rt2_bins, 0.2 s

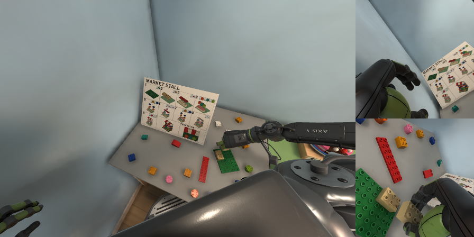R 277 -347 78, 34 -5 -94, 19 98 1, 25, tips 15 27 124, 23 68 125, 6 68 125, -10 42 56, -22 42 51. L 197 302 272, 55 -54 -64, -45 46 -77, 42, tips 15 -18 124, 24 -76 126, 6 -75 125, -10 -40 66, -21 -39 59. Base. Head -19 51. Camera 91 -25 636, 60 -21 -77, -32 -95 0

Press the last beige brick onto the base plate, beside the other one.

0 100 147 126 128 128 126 226 128 128 128 128 128 128 128 128 128 128 128 128 128 128 128 128 128 128 128 128 128 142 128 128 128 128 128 128 128 128 128 128 128 128 128 128 128 128 128 128 128 128
